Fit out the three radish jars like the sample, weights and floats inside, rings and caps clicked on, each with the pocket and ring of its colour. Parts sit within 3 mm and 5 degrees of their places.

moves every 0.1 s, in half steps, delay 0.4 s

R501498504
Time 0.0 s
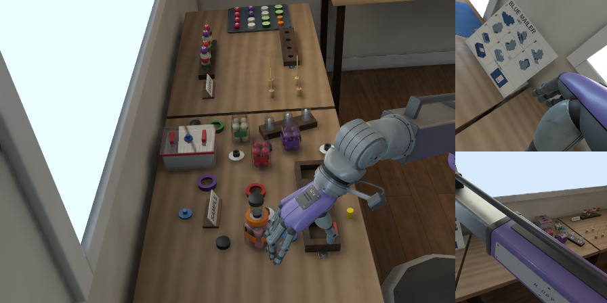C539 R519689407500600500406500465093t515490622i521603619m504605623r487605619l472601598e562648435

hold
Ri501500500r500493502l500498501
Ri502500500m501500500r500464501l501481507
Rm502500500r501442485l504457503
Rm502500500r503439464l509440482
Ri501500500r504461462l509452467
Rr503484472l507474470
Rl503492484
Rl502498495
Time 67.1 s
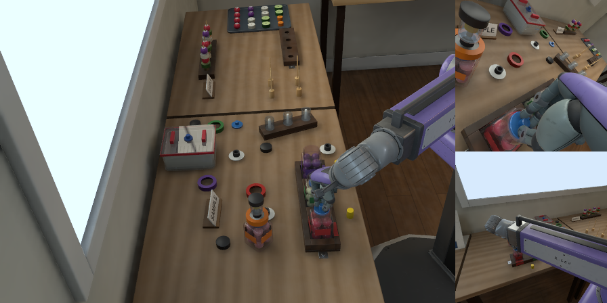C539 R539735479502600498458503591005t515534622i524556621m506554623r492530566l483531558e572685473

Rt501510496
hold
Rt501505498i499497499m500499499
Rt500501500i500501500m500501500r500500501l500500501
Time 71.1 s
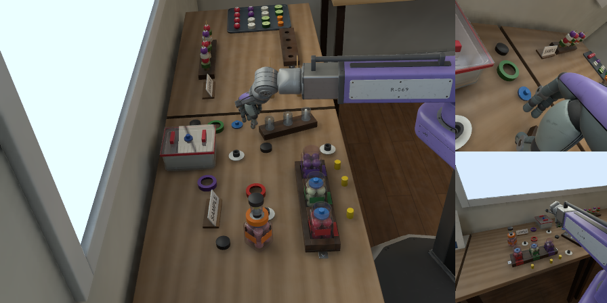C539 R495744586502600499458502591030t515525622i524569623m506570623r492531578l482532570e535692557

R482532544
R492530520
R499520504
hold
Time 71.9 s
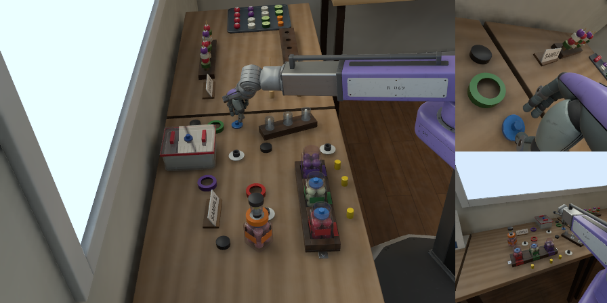C539 R486756609501600500458501591030t515525622i524569623m506570623r492531578l482532570e524703578

hold
R502498498
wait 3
R498514498500502502500t500501500m500498500
R497526496t500504500i500497500m500496500
R497524496m500496500
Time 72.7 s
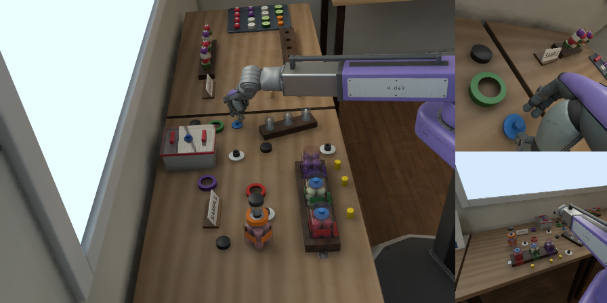C539 R486756608501600500458500591030t515525622i524569623m506570623r492531578l482532570e524703578

R500512498t500504500m500496500
R500506500t500504500i500497500m500496500
Rm500496500
Rt500503500i500497500m500496500
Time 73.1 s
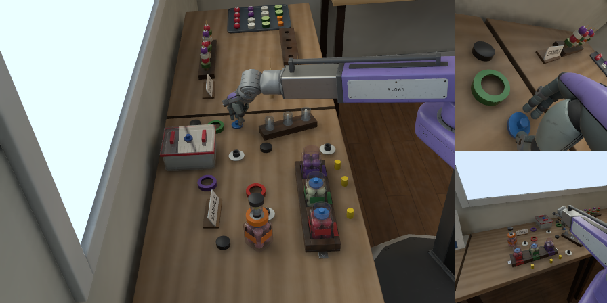C539 R485759608500600500459500591026t515527622i524568623m506567623r492531578l482532570e524705577

Rt500503500i500497500m500496500
R502498500t500504500i500497500m500496500
Ri500497500m500495500
Rt500504500i500497499
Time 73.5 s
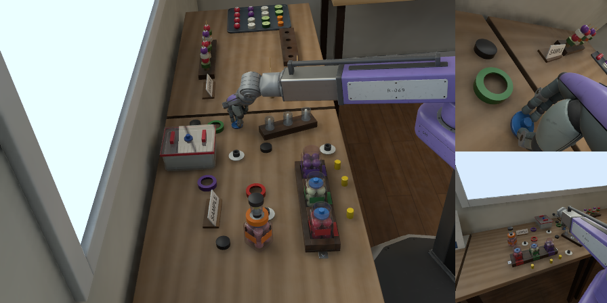C539 R485760608500600500459500591017t515531622i524565623m506563623r492531578l482532570e524707577

Rt500499500i500497499m499500500
Rm500501500
Ri500500501
hold
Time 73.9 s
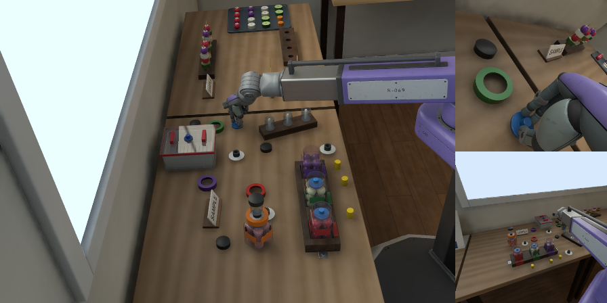C539 R485760608500600500459500591010t515534622i524561623m506558623r492531578l482532570e524707577

hold
Ri500498500
Rt500504499i500499500m500498499
Rt501509497i499496499m500495498r500500497l501500498
Rt501513496i499495499m499493497r500499496l501499496
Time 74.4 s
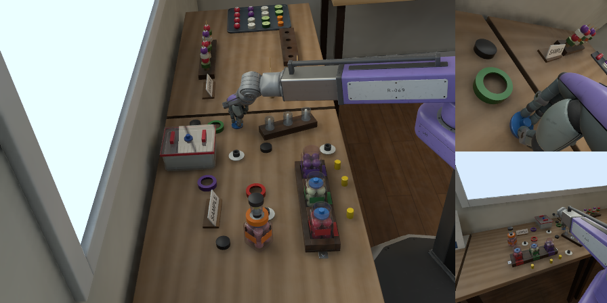C539 R485760608500600500459500591011t515533622i524560622m506559623r492531578l482532570e524707577

Ri499494498r500499496l502499496
Rt501511496m499493497r500499496l501499496
Rt501511496i499493498r500499496l501499496
Rr500499496l501499496
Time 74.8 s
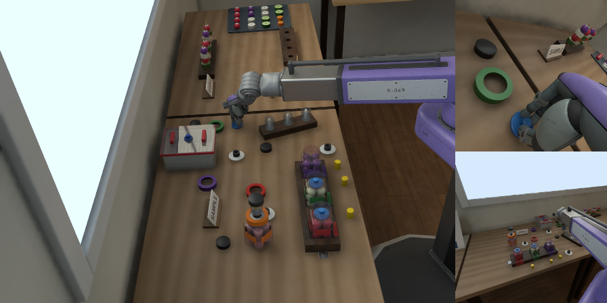C539 R485760608500600500459500591007t515536621i524558622m507557623r492531577l482532569e524707577

Rr500499496l501500496
R502492500m500495498r500499496l501500497
R502480500r500499496l500500497
R502460500r500499496
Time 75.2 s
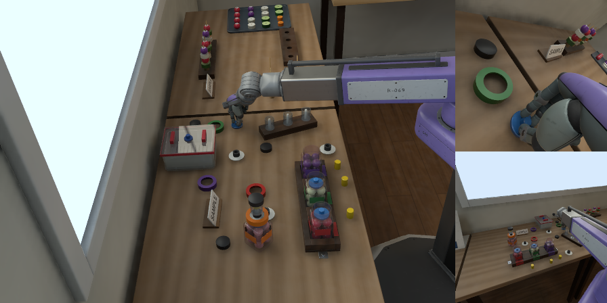C539 R485760608500600500459500591005t515537621i524558622m506556622r492529572l483531563e524707577

R500436500
R500420500r500500497l500501498
R502418500
R502432500
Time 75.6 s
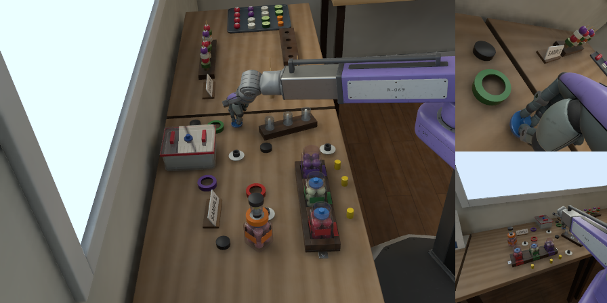C539 R485758608500600500459500591005t515537621i524558622m506556622r492528568l484530559e524706577

R502454500t501513495i498493498r500501498
R500474500r500501498
Ri498492497m500494497r500501498
hold
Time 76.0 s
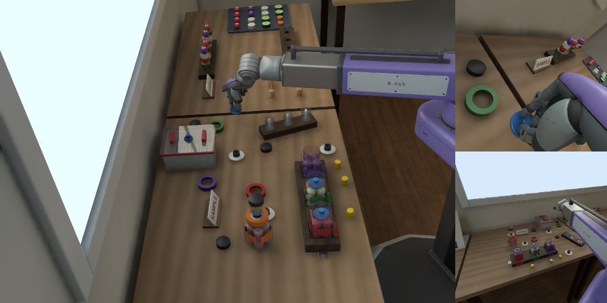C539 R485743608500600500459500591005t515537621i524558622m506556622r492528565l483531557e524694577

R502498500
hold
hold
B496494500
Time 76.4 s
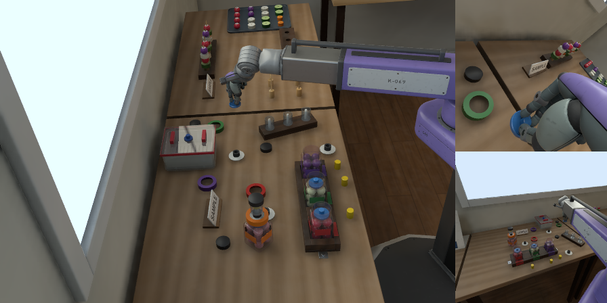C539 R485738608500600500459500591005t515537621i524558622m506556622r492529564l483531556e524689577

B489485500
B482474500
B475465500
B470458500
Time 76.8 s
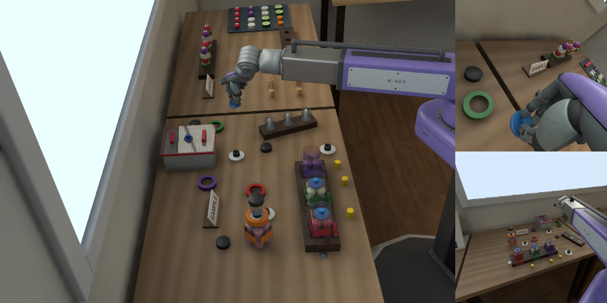C539 R485738608500600500459500591005t515537621i524558622m506556622r492529564l483531556e524689577

B467454500
B466452499
B466452499
B469456500
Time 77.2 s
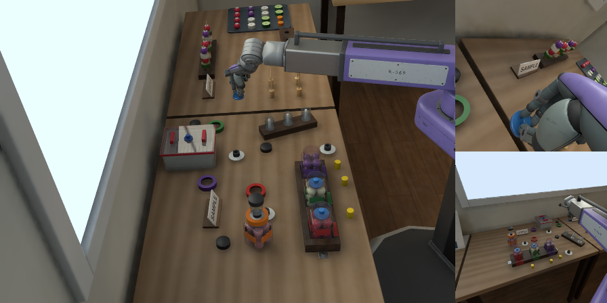C539 R489738622500600500459500591005t515537621i524558622m506556622r492529564l483531556e527688589

B474462500
B479471500
Rt500513495i498492498m500495498 B486481500
B493491500
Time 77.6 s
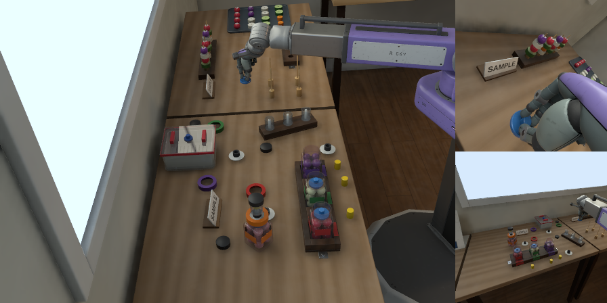C539 R495738647500600500459500591005t515537621i524558622m506556622r492529564l483531556e533689613

hold
hold
hold
hold
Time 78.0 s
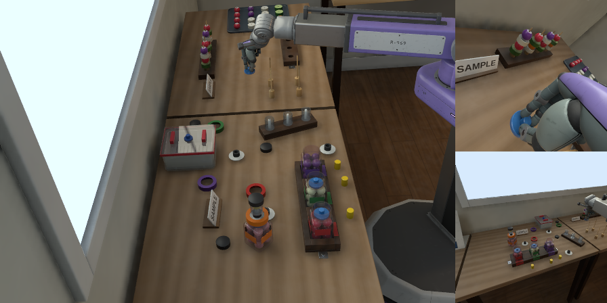C539 R499738660500600500459500591005t515537621i524558622m506556622r492529564l483531556e538688628

hold
hold
R503490493
R507482482
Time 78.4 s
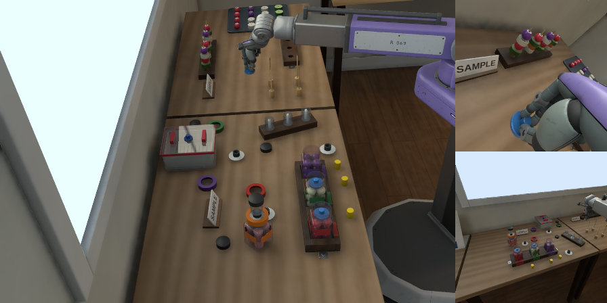C539 R499738659500600500459500591005t515537621i524558622m506556622r492529564l483531556e538689629

R515474461
R523472437
R530472413
R536474400
R537478395
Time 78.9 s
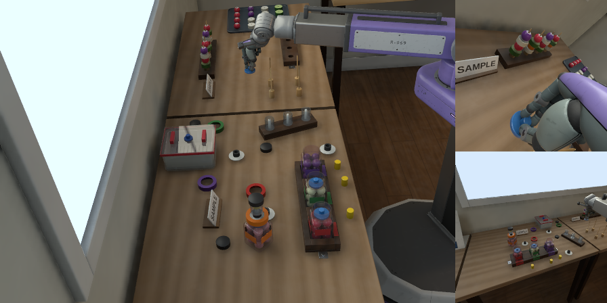C539 R499737658500600500459500591005t515537621i524558622m506556622r492529564l483531556e538687628

R539480393
R537484393
R537484393
R536486391
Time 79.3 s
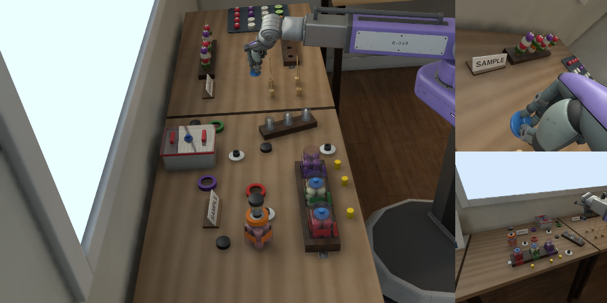C539 R505732642500600500459500591005t515537621i524558622m506556622r492529564l483531556e544683614

R537488393
R536488391
R538488391
R536490391
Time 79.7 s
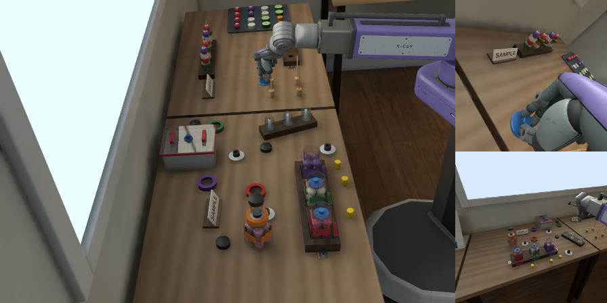C539 R512728620499600501459499591005t515537621i524558622m506556622r492529564l483531556e552680596

R536492391
R536492391
R538494391
R537496393
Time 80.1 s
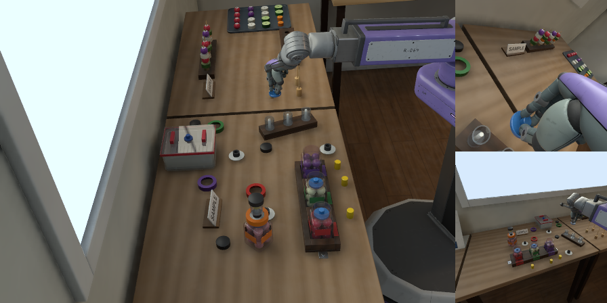C539 R519726598499600501459499591005t515537621i524558622m506556622r492529564l483531556e559679578

R536498391
R537498393
R537502393
R535504396498498498500
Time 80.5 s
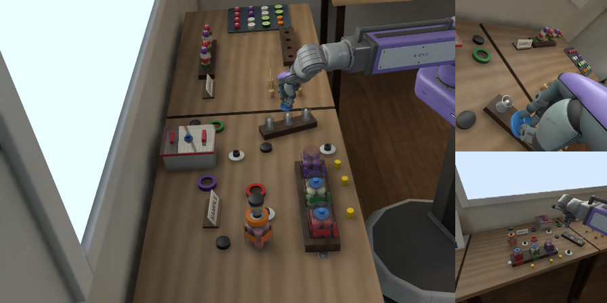C539 R527724576499600501459499591005t515537621i524558622m506556622r492529564l483531556e565677560

R532508402
R527514419
R521520439
R510522468
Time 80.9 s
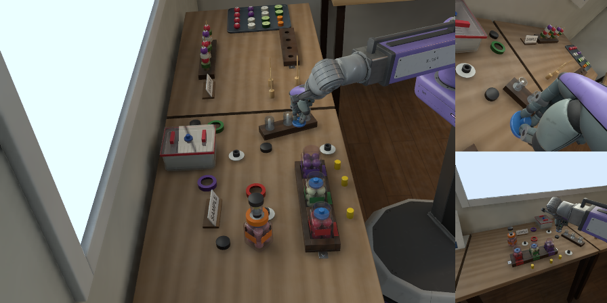C539 R534724554499600501459499591005t515537621i524558622m506556622r492529564l483531556e571677542

R504522487
R500516500
hold
hold
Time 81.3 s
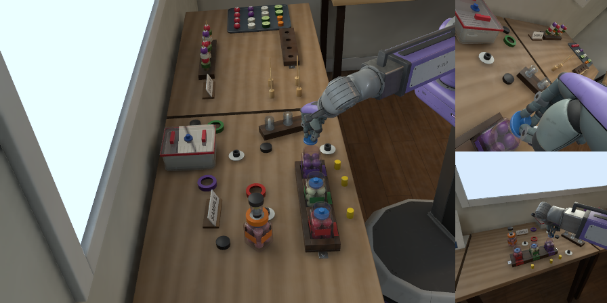C539 R540727537500600500459499591005t515537621i524558622m506556622r492529564l483531556e575679528

hold
Ri498491497
hold
R501498504
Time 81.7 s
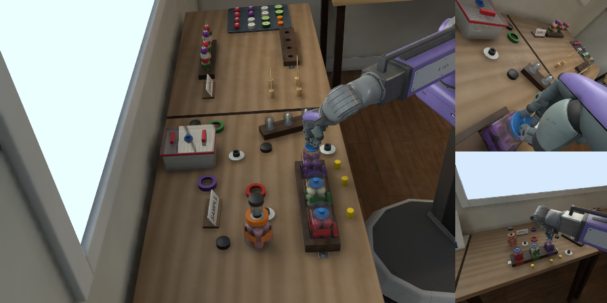C539 R540730535500600500459500591005t515537621i524558622m506556622r492529564l483531556e575682527

hold
hold
hold
R499500504
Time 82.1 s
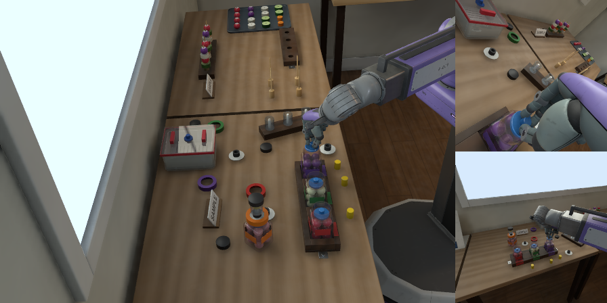C539 R540730535500600500459500591005t514537621i523558622m506556622r492529564l483531556e575682527

R499506504498500498500
R499510504496502499500
R500510502496502499500
R500510502498500498500
R500510502
R500512502
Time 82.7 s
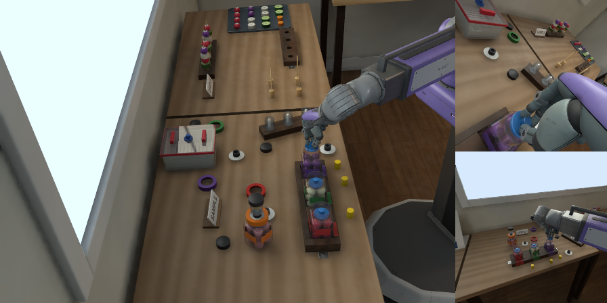C539 R540731536500600499459501591005t514537621i523558622m506556622r492529564l483531556e575682528

R500512502
R500510502
R501508504
hold
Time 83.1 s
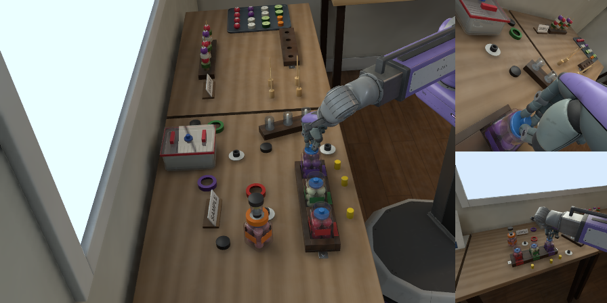C539 R540733536501600498459503591005t514537621i523558622m506556622r492529564l483531556e574684528

hold
hold
Rt501508498i499495499m500497499
R500496502t500501500i500499500m500499500r500500499
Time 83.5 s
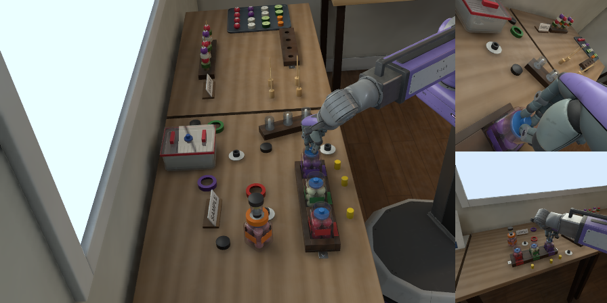C539 R540736536501600498459503591005t514537621i523558622m506556622r492529564l483531556e574686528

Rt500499500i500501500m500501500r500500501
Rr499500500
Rt500500499i500501500m500501500r500500499
Rt500499500i500501500m500501500r500500499
Rt500496500i500504500m500505500
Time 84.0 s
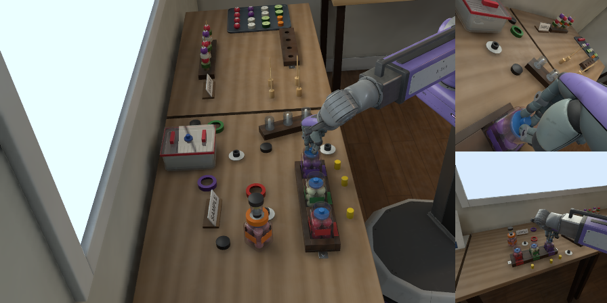C539 R540736536501600498459503591006t515536622i524558622m506557623r492529564l483531556e574686528

R500496502t500491500i500512500m500512499r500500504l500500502
R500492502t500489500i500515500m500514500r500499506l500500509
R501490504t501489500i500516500m500515500r499501509l500499509
R503484507500504500500t501489501i500516501m500513501l499501507
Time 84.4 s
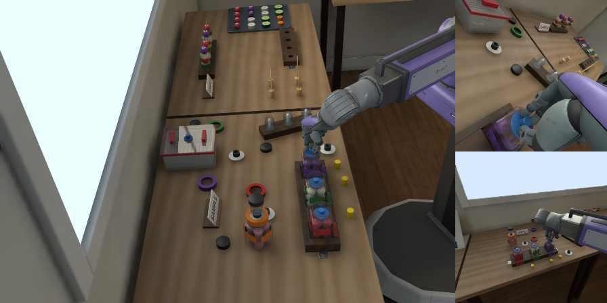C539 R540736536501600498459503591009t514535621i524560622m506558623r492529564l483531556e574686528

R507476515500510500500t501495501i500505501m500506501l500500503
R516478532500522500500t500499501i500498501m500499501r500501503l500501502
R525488546502532502500t500501500i500495500m500496500r500501503l500501502
R529498556502538502500i500495500l500501502
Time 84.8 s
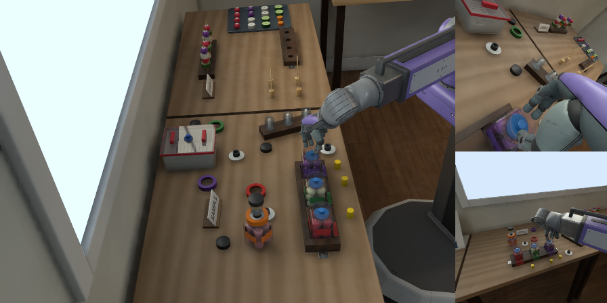C539 R540735536501600498459503591031t515526621i524573622m506571622r492529571l483531563e574685528

R529504558502540500500t500501500r500501502l500501504
R531512557502542498500
R531518557502542498500
R529524558502540500500
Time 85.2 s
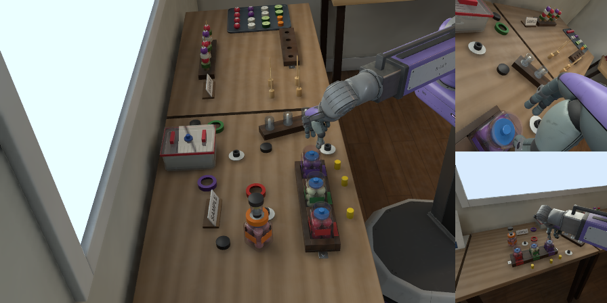C539 R543731541500600498472502596039t515521622i523576623m506575623r492530576l482531567e574682531

R529530558502540500500
R529544556502540500500
R528556552502538500500
R522566543502530500500
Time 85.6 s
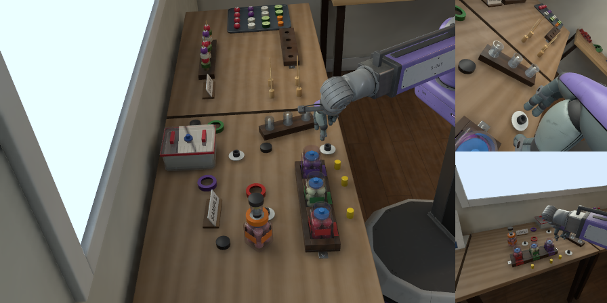C539 R549733552500600499500501600036t515522622i523573623m506573623r492531578l482532570e574684539

R516568530502520498500
R507556515
R503538506
R500518502500500500500
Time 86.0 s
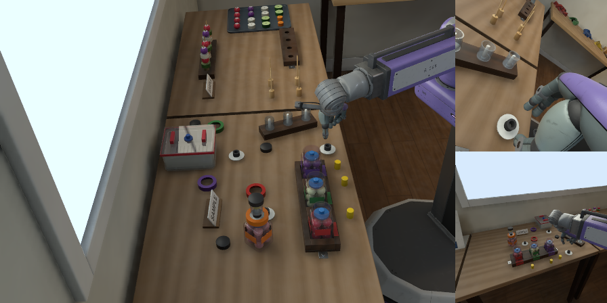C539 R555742564499600500528500596036t515522622i523573623m506573623r492531578l482532570e573692548

hold
hold
hold
R500516500498500500500t500503500i500495500m500497500
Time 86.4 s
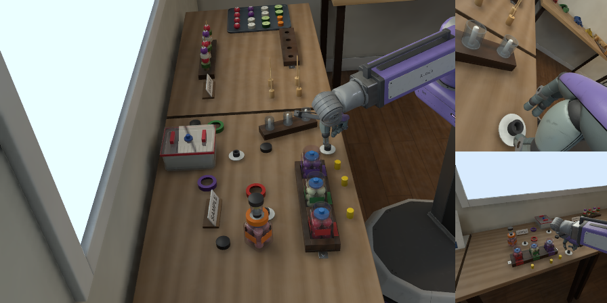C539 R557754567500600501537499593036t515522622i523573623m506573623r492531578l482532570e573701551

R498530500t500507500i500491500m500494500
R498528500t500510500i500489499m500491500
R498514500t500511500i500493499m500489500
Rt499509500i500494499m500493500
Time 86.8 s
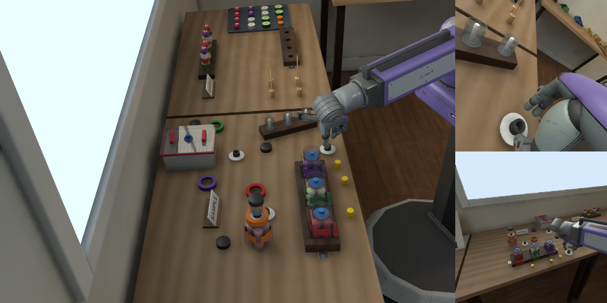C539 R557755567500600501537499593036t515522622i523573623m506573623r492531578l482532570e572702551

R500502502t500499499i500502500m500496500
Rt500504498i499500500m500499499
Rt501510496i499497499m500496498r500499496l501500498
Rt502516495i499494499m500494497l501499496
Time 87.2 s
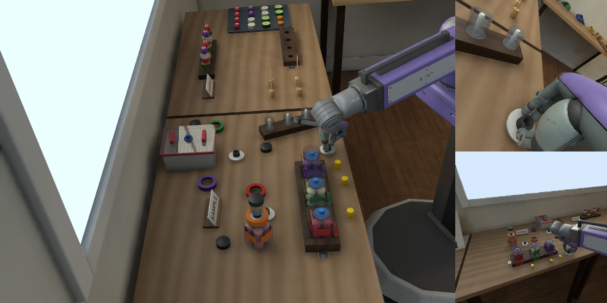C539 R556760567500600500537500593016t515531623i524563623m506563623r492531578l482532570e572706551

Rt501511497i500495499m500495498r500499496
Rr500499496l501499496
Ri499494499m500495498r500499496l501499496
Rr500499496l501500496
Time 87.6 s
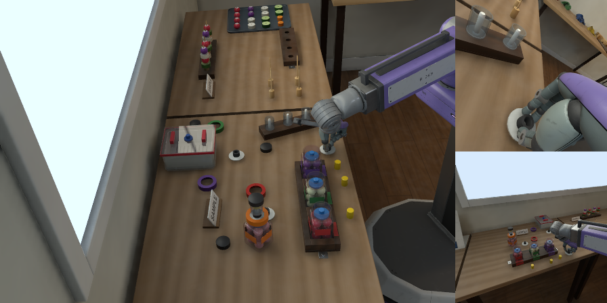C539 R557760567500600500537500593015t515532622i523563623m506562623r492531577l482532569e572706551

R500494502r500499496l501500496
R500482502r500499496l501500496
R500462500r500499496l501500496
R497438496500496500500r500499496l500500497
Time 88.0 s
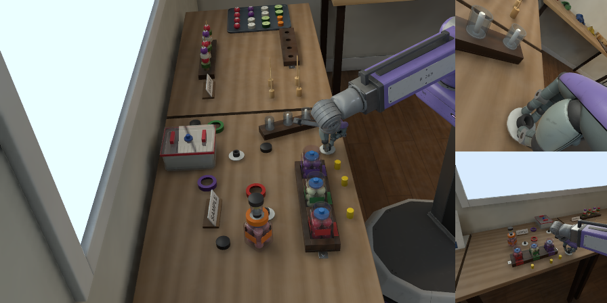C539 R557760567500600500537500593014t516533622i524563623m506562623r492530572l483531563e572706551

R491418485498488500500
R485406472496478501500t501512496m500494498r500500497
R480410461496470501500t501514495i499494498m500493497r500500497
R477426455496466501500t501515494i499493498
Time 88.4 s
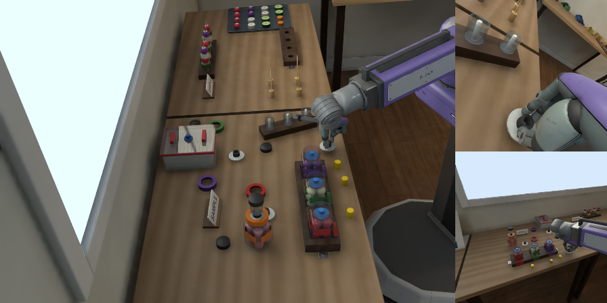C539 R556755567500600500537500593014t516533622i523563623m506562622r492528568l484531558e572703551

R473442452494462503500r500501498
R470456451492462501500i499492498m499493497
R472466450494462501500t501514495r499501498
R472474450494462501500
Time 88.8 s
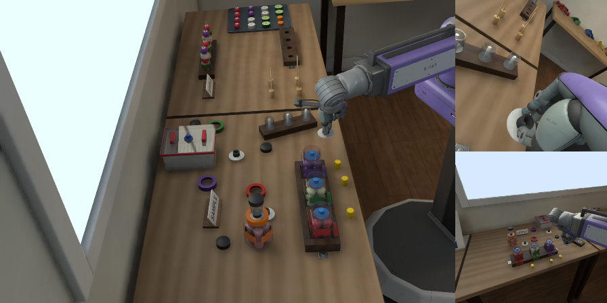C539 R553737561500600498521502598014t516533622i523563623m506562622r492528565l483531557e573688547

R472480450494460499500
R472486450494460499500
R473494452494462499500
R475502456494466499500
